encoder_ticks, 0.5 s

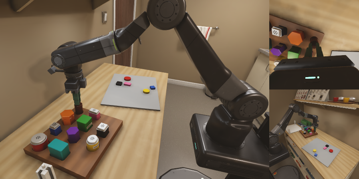R joints -9 58 53 0 69 -7, 720 34 94, 0 0 -100, 26 -97 0, 13. Torso joints 499. Camera 384 537 497, 13 -86 -50, -98 -20 8
1951,2702,2650,2050,2838,1974,13,499

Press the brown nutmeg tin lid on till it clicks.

1952,2713,2655,2050,2823,1974,13,499
